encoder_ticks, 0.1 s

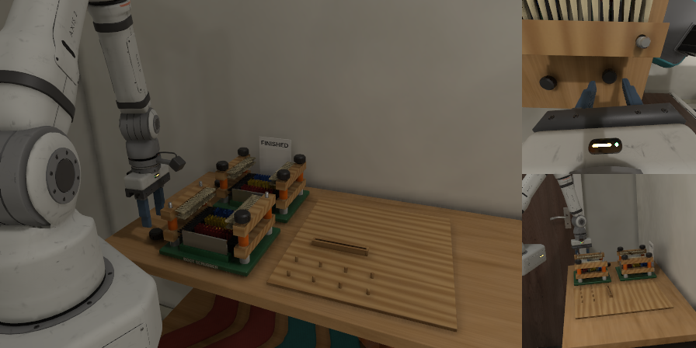R joints -40 35 131 -1 14 104, 359 250 61, 1 0 -100, -90 -44 -1, 48. Torso joints 535. Camera -41 -498 491, 66 65 -38, 69 -72 -2
1593,2443,3535,2042,2208,3237,48,535

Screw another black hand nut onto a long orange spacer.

1593,2474,3530,2036,2185,3236,48,535
